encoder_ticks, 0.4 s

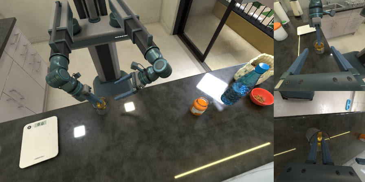R joints 1 67 67 26 -86 8, 604 -75 90, 8 43 -90, 16 88 44, 13. L joints 6 88 121 57 -104 81, 622 35 178, -15 -84 -53, -98 18 0, 80. Torso joints 665. Camera 997 30 704, -54 15 -83, 28 96 -1
2058,67,67,2341,1074,2144,13,2116,88,121,2698,867,2968,80,665

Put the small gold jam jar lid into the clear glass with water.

2035,68,68,2287,1077,2169,0,2116,88,121,2696,867,2968,80,665
